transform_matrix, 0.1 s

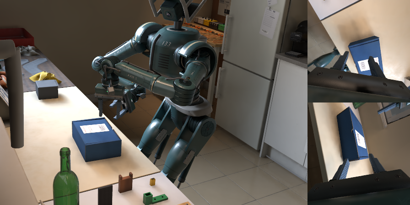R 340 -8 860, 86 43 -28, 31 -2 95, 60. L 463 216 962, 0 0 -100, 83 -56 0, 59. Base. Camera 1021 1513 1602, -47 -80 -38, -87 48 6
right matrix: -0.408 0.314 0.857 0.340 0.900 -0.018 0.435 -0.008 0.152 0.949 -0.275 0.860; gripper: 0.060
left matrix: 0.561 0.828 0.004 0.463 0.828 -0.561 0.001 0.216 0.003 0.003 -1.000 0.962; gripper: 0.059
base: 0.000 0.000 0.000

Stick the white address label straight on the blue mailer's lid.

done
